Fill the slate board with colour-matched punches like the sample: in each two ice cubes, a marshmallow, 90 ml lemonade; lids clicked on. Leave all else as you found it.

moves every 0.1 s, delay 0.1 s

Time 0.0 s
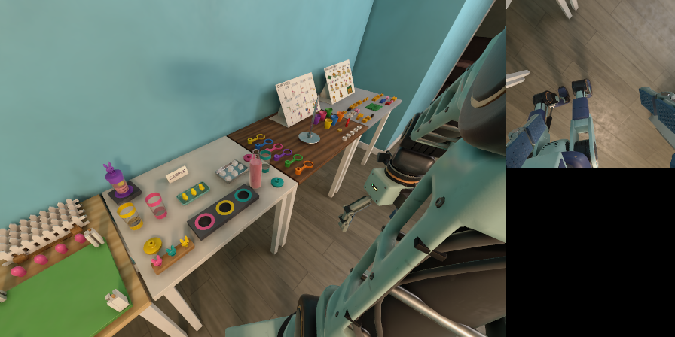C541 R577620329499600500599501516138e534504269

hold
B502498503
B506493511
B512487523
B519480533
B525475542
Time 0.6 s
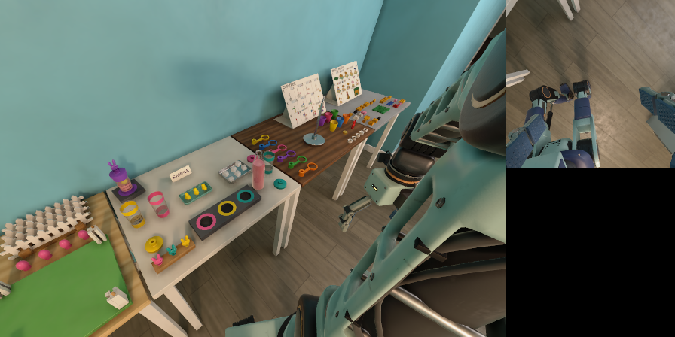C541 R577619329500600500599500516138e534504268

B529471549
B531469554
B532467557
B532467556
B530469553
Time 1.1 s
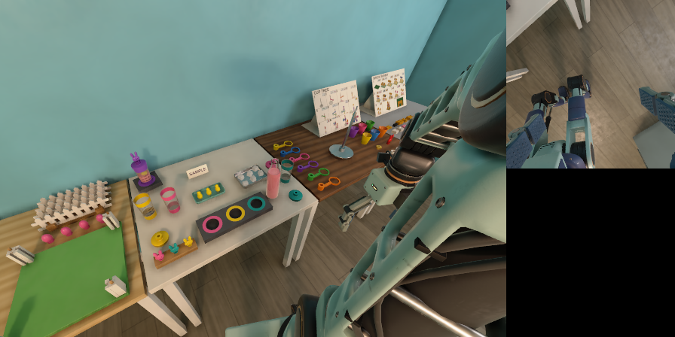C542 R577620329500600500599500516138e533504267

B527472549
B523477541
B519481533
B513487522
B506494511
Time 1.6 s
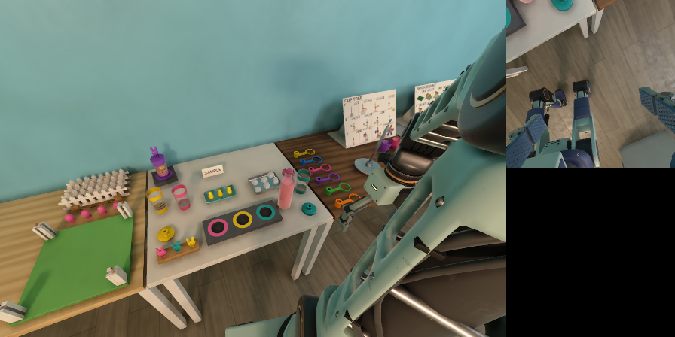C542 R577620329499600499599501516138e534504268

hold
hold
hold
hold
hold
hold
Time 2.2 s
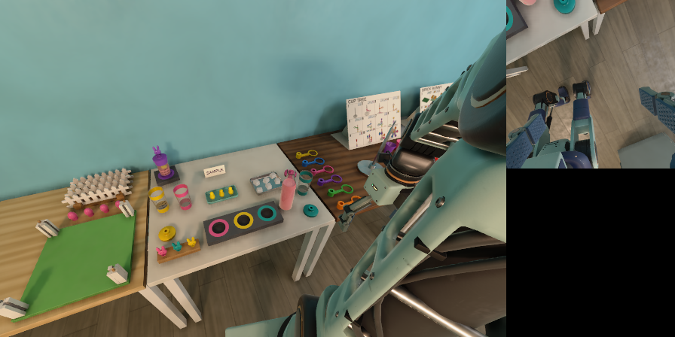C541 R577620329499600500599501516138e534504269

R501499503
R504498509499501498500
R506498517498501497500
R507497526497501496500
R508497535497502495500
R506498544497502494500e507507536
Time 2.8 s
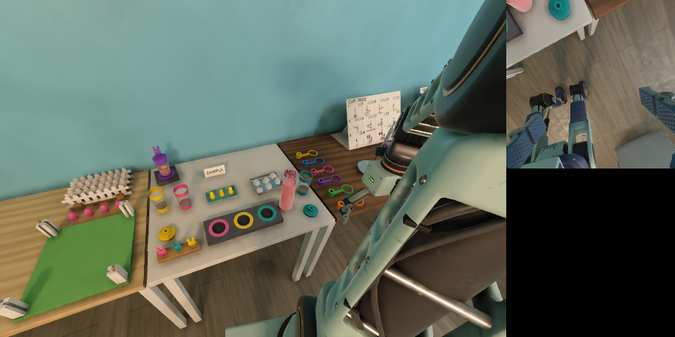C541 R580618336503600497599497515138e535505276

R503501551498502494500e510510539
R500504556499503495500e511513542
R494508561500504496500e512516545
R488512565501504497500e513520546
R483516566502505498500e515524545
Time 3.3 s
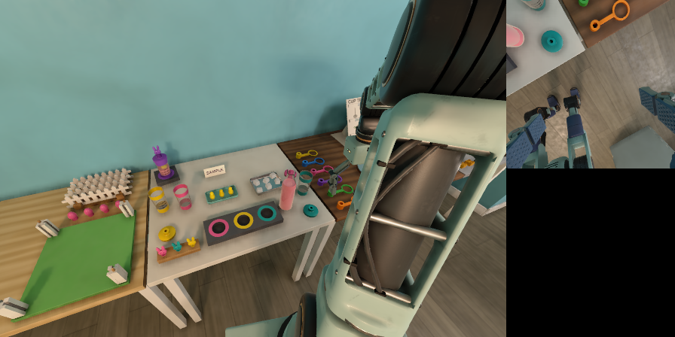C541 R581619364513599492599488510138e540511298

R479519563503506500500e515527542
R477520559504506502500e515528538
R476520555505507504500e516530534
R477518548505508505500e516529528
R479516542505509505500e515528525
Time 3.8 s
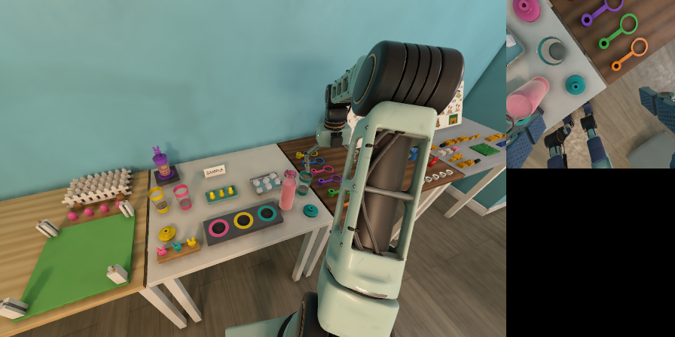C542 R569629397511599494599489498138e548526321

R482514536504508505500e513524520
R486512528504507505500e511520515
R489509520503506504500e508515510
R493506513502505503500e506511506
R497503507
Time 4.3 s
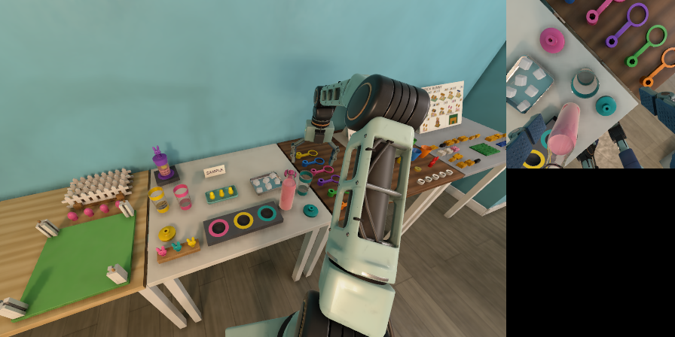C541 R560636414501600499599498483138e555540332

hold
R499499500501500500500
R500500500
hold
hold
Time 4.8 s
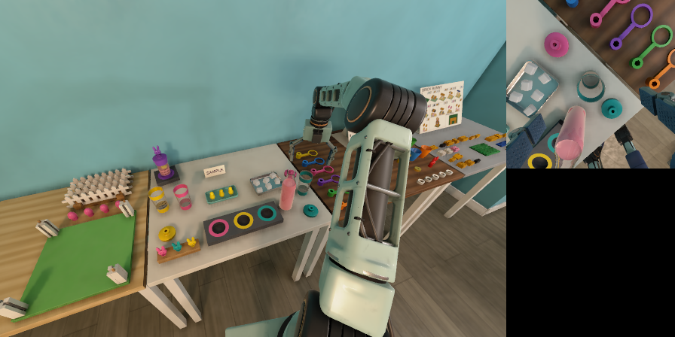C541 R559637416500600500598500481138e555541333

R500500500500500500460
R500499500500500500460
R500500500500500500460
R500500500500500500460
R500500500500500500467
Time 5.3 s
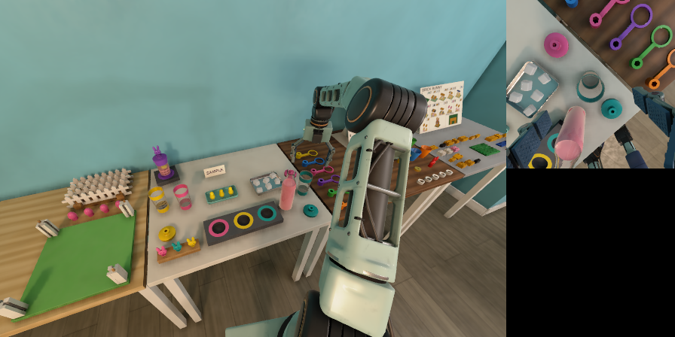C541 R560637416500600500598500481118e555541333

hold
hold
hold
hold
R500507501
R500517501
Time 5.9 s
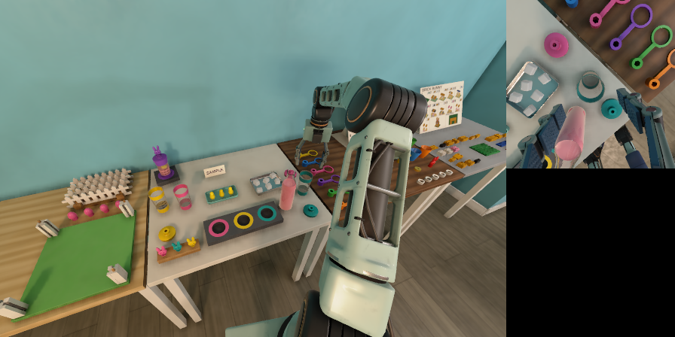C541 R560637416500600500598500481085e555541333

R501526501
R501529502
R501528502
R500524501
R500521500
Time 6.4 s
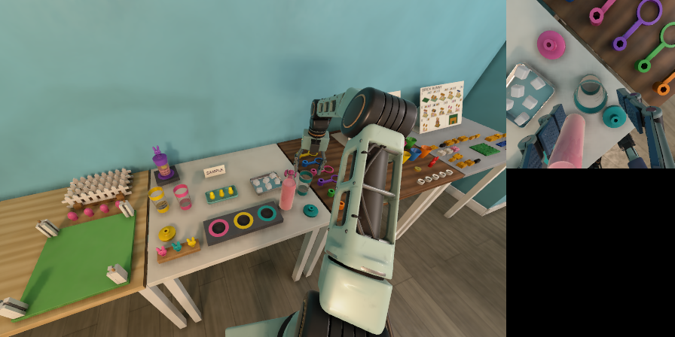C542 R560649417500600500598500481085e556546337

R500518500
R500512500
hold
hold
hold
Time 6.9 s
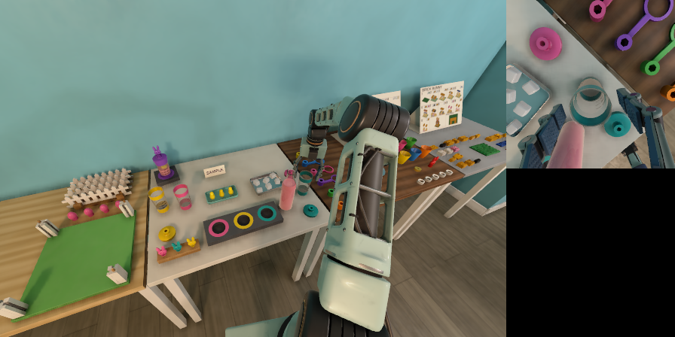C541 R560657417500600500598500481085e556549338

R500500500500500500470
hold
hold
hold
hold
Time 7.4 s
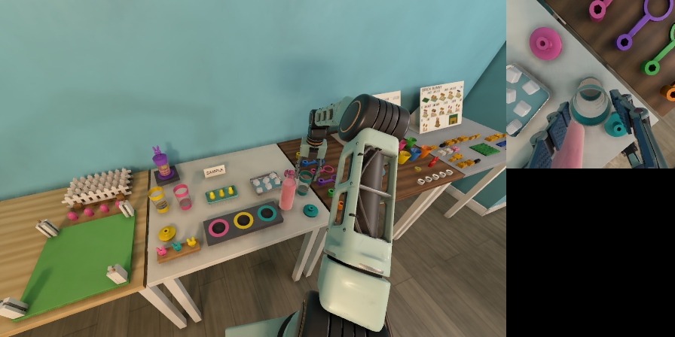C541 R560657417500600500598500481059e556549338

hold
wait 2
R499488500
R496475501
R487465502500499500500
R476464505
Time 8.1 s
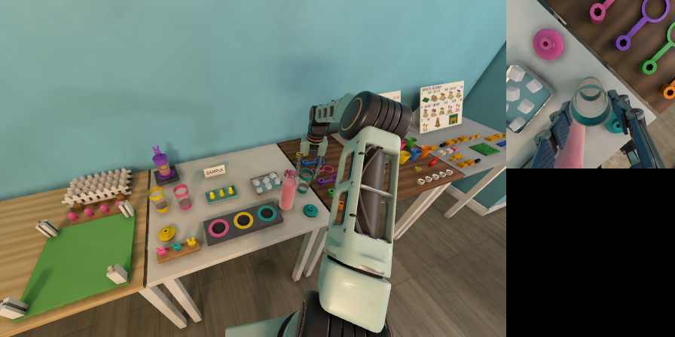C541 R559650418500600500598500481058e555545337

R463473508500497500500
R454485510500495500500e482500505
R448494510500494500500
R447498506500494500500
R448500495500494500500
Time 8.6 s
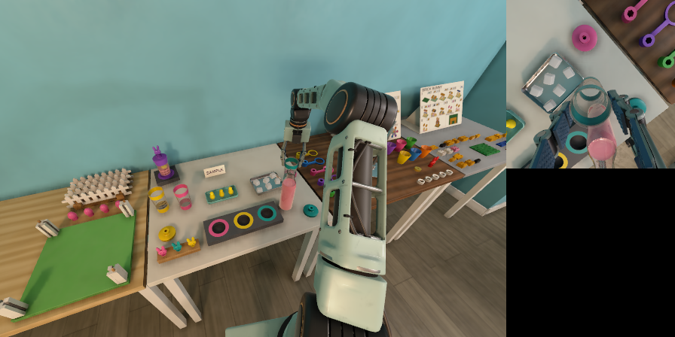C542 R539640421500600500599500487058e546544338

R452500482500494501500
R463499466500494501500
R476499455500494501500
R487499448500494501500
R493500446499494501500
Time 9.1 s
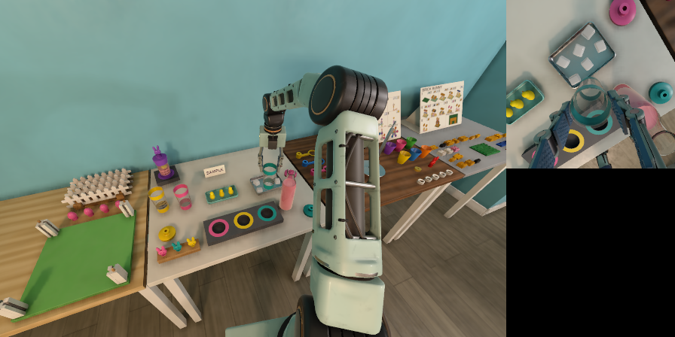C542 R517640409500600501600500499058e538534331

R495503447499494500500e504475471
R497507453499495500500
R498513469498496500500
R499518485498496500500
R499514496
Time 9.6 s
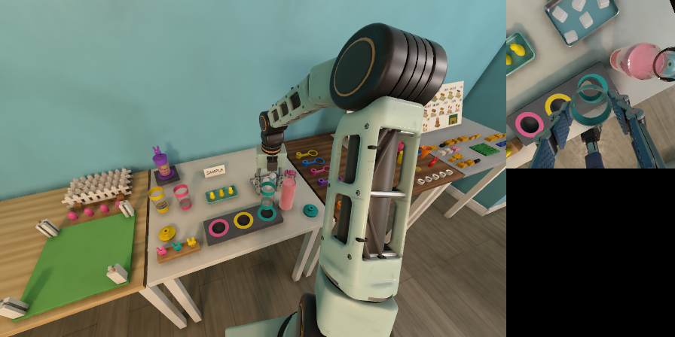C541 R515643384500600501600500509058e539521318

R500505499
hold
hold
R501509498
R503517496
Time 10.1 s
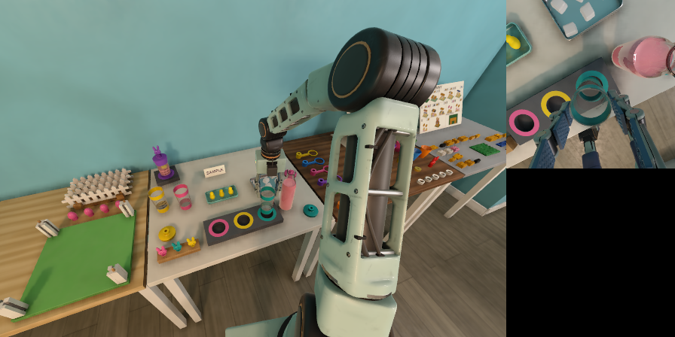C541 R514646383500600500599500511058e539522319

R503520497
R502516498
R500508499
R499502500
hold
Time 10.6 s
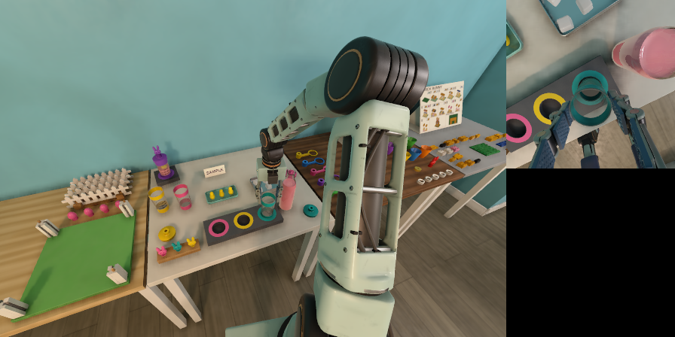C541 R515654381500600500599500511058e539525322

hold
R500501500500500500518
hold
hold
hold
